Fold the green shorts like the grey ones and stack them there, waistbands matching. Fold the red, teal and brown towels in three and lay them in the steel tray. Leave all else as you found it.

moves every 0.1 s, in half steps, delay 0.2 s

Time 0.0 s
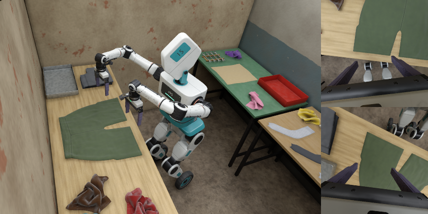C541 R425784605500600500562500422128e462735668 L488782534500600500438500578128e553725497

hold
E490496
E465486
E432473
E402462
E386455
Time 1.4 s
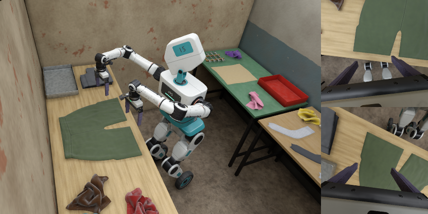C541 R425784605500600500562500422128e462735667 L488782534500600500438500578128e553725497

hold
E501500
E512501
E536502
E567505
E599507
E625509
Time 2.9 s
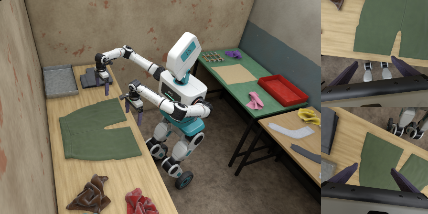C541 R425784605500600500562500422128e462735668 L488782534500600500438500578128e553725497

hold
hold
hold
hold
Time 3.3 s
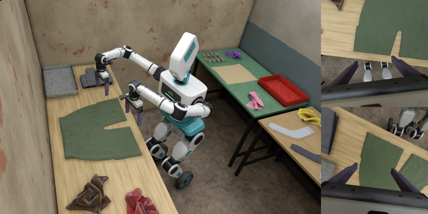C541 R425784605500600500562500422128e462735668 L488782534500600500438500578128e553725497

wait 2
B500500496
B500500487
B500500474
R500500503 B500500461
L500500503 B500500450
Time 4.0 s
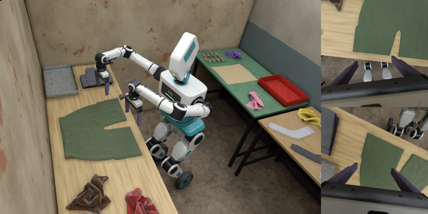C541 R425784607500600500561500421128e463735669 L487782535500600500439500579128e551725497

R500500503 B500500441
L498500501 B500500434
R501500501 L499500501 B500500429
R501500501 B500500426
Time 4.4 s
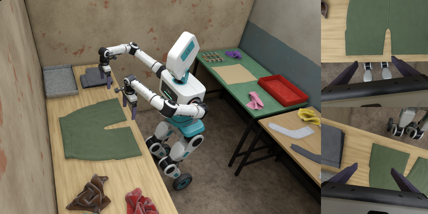C541 R428784630500600500549500413128e475735686 L479782550500600500451500587128e536725502

B500500427
B500500430
B500500434
B500500441
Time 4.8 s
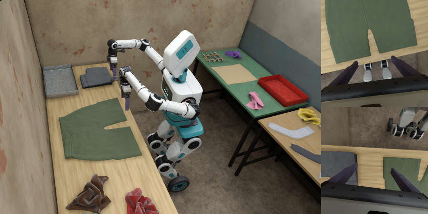C541 R439784663500600500528500404128e497735707 L470782573500600500472500596128e516725514

B500500451
R499500497 B500500462
B500500474
L501500498 B500500487
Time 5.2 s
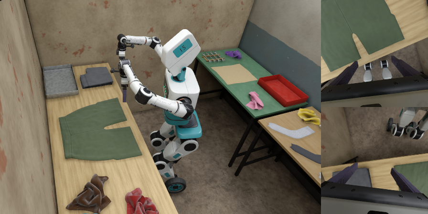C541 R453784687500600500510500400128e518735720 L467782593500600500490500599128e501725527

R499500497 L500500496 B504500497
B515500501
B530500501
B544500500
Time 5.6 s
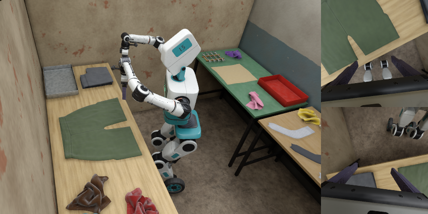C541 R457784693500600500505500400128e523735722 L467782598500600500495500600128e497725530

B553500500
B557500500
B556500500
B551500500
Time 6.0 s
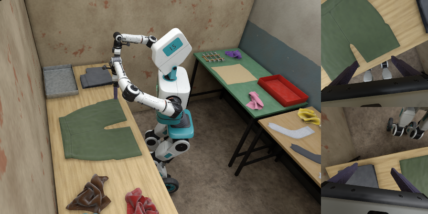C541 R439784691500600500505500400128e505735721 L449782597500600500495500600128e480725529

B542500500
B529500500
R502498501 L504498501 B514500500
B503500503
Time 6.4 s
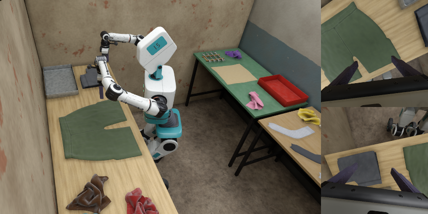C541 R416784690500600500505500400128e482735720 L426782596500600500495500600128e457725528

B498500512
B499500525
R497500497 L499500497 B500500537
B501500547
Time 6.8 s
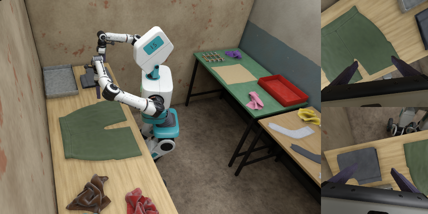C541 R411784688500600500507500400128e477735719 L423782594500600500493500600128e455725527

L499500497 B500500556
R501500498 B500500564
L501500498 B500500570
B501500573
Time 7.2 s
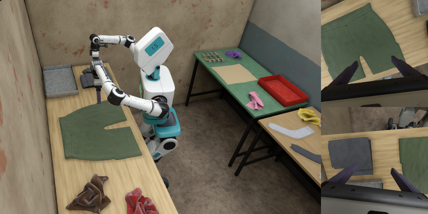C541 R399784670500600500520500402128e461734710 L424782579500600500479500598128e465725516

B501500575
L500500500 B500500574
B499500572
R500498500 B500500567
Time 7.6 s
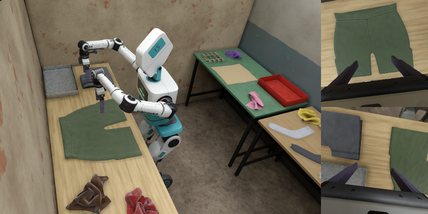C541 R386784638500600500542500409128e437734691 L431782555500600500458500591128e485725503

B500500561
B500500553
B500500543
R499500503 B500500532
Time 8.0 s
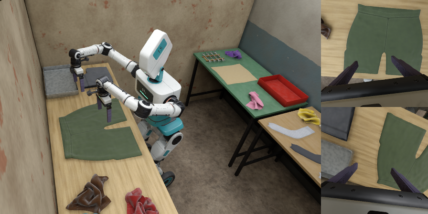C541 R381784607500600500560500420128e420734668 L442782534500600500440500580128e506725495

L498500501 B500500521
L499500503 B500500509
R500500504 L499500503
hold
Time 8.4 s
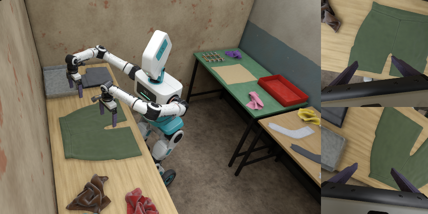C541 R381784591500600500567500426128e413734656 L449782525500600500432500574128e517725493

R500500500
hold
hold
hold
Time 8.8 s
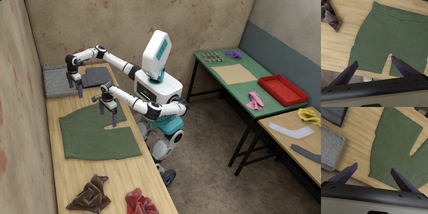C541 R381784591500600500568500427128e413735656 L449782525500600500432500573128e516725493

E498501
E483504
E456510
E427516
E411520
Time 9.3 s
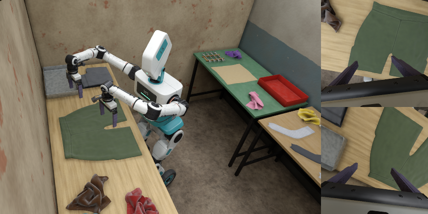C541 R381784591500600500568500427128e413735656 L449782525500600500432500573128e517725493

E418518
E444512
hold
hold
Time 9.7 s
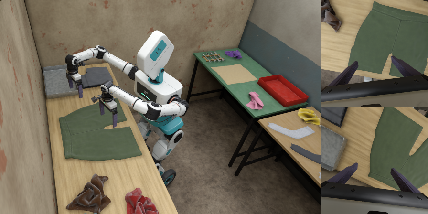C541 R381784591500600500568500427128e413735656 L449782525500600500432500573128e517725493

hold
hold
hold
hold
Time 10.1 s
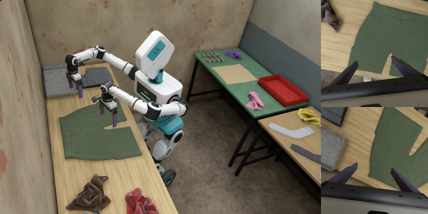C541 R381784591500600500568500427128e413735656 L449782525500600500432500573128e517725493

R504500483499502502496 L509504494500502500496
R509502462498504503487 L521508487500504500487
R513504439498504506500 L535512480500506500500
R516506419497506508477 L546514475500508500476
R520508403496508509500 L552518470500510500500
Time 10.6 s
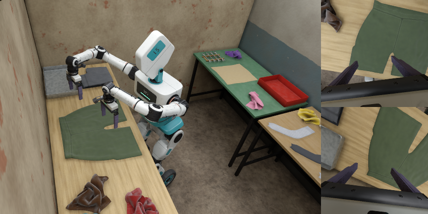C541 R382784585498600499567501425128e412734654 L453783523500600500433500575126e518726491

R521510394493510510489e496478427 L557522466501510498490
R522514389493510510500 L560526466501512498500
R521516391493510510490 L559528467500512500489
R521518391492510512500 L557528469500510500500e557514469
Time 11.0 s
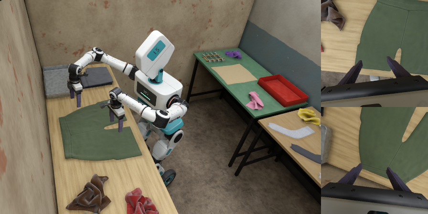C541 R386786563491600497561503421094e411730640 L464787517500600500439500579094e529729482

R520520393492510512490 L557530469499510497490e557514473
R519524394493510510500 L557532469499512497500e556520475
R517526393493510510490 L555534469500510500491
R515530392493508510500 L552536473500510500500
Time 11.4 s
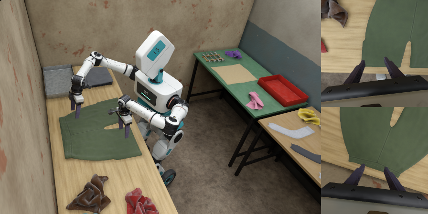C541 R391791539483598493555504416074e412728621 L477794510500600500446500584073e542732475

R514534394490508510492 L551540474499510497492
R512540397490510510500 L547546477501510498500
R508546399492510509493 L543552479500508500493
R506554402492508509500 L540556481500508500500
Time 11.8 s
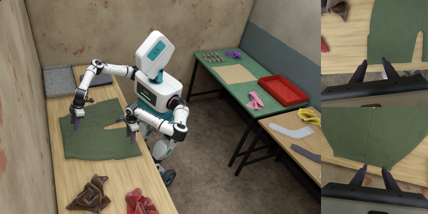C541 R395798515475596490548503412056e418731600 L489802504500600500453500588056e554738470

R503562410492508509496 L536558483500508500496
R501566423493508507500 L529556486500506500500e531522497
R498564438494506508500 L523552491498504499500
R495552458 L514540497
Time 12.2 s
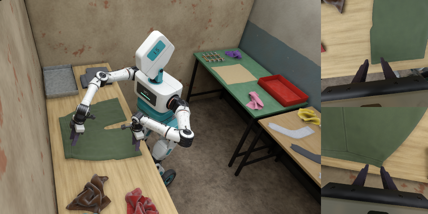C541 R396810495469594487542501409045e429741580 L497815499500600500459500591045e565746468

R492538476498502503500 L508528498500502500500
R495518489 L503514499
R498506496
hold
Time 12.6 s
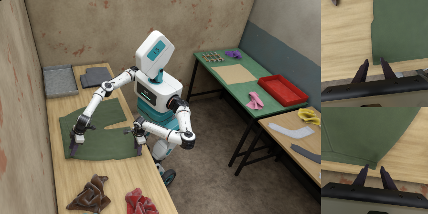C541 R396821487466593486539501408045e439753568 L500823499500600500461500592045e568749467

L500500500
hold
R498502499499500502500 L500502500
R497506501 L500506500
R497510501 L500510500
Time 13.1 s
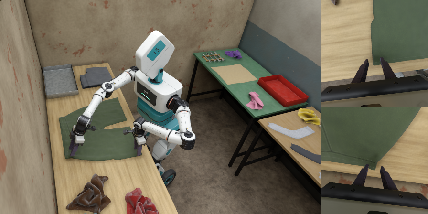C541 R396821486466593486539501408045e440753568 L500823499500600500461500592045e568750467

R496516499499500502500 L499514502
R497520498 L499518502
R496522499499500502500 L499520502
R496522499498500503500 L499520502
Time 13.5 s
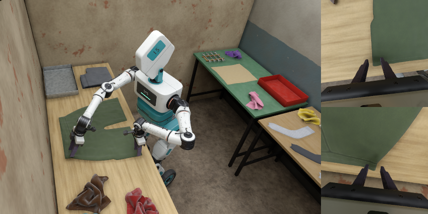C541 R395823486465592485539500408045e439754568 L500825499500600500461500592045e568751467

R494522498 L499520502
R495520497499500502500 L499518502
R497518498 L500516500
R497516501501500503500 L500512500
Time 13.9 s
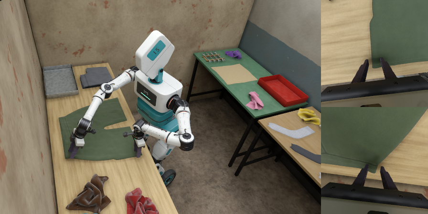C541 R394828486463592484539500408045e439757569 L500830499500600500461500592045e567753467

R497512501 L499510502
R498508499499500502500 L499508502
R498506499 L500506500
R497504501
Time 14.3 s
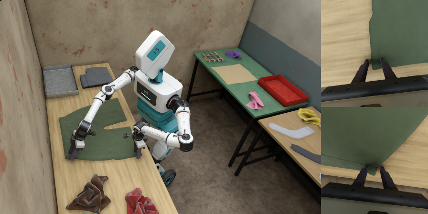C541 R393832486462591484539501408045e440759568 L500833499500600500461500592045e567754467

hold
hold
R500504500500500500491 L500502500500500500491
L500504500
hold
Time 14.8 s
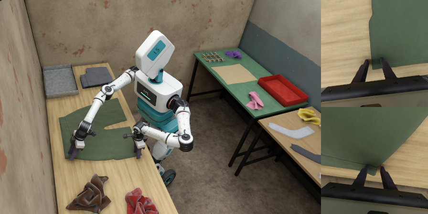C541 R393832486461591484539500408045e440759568 L500833499500600500461500592045e567754467

hold
hold
hold
R498506499498500499492 L501504498499500497492
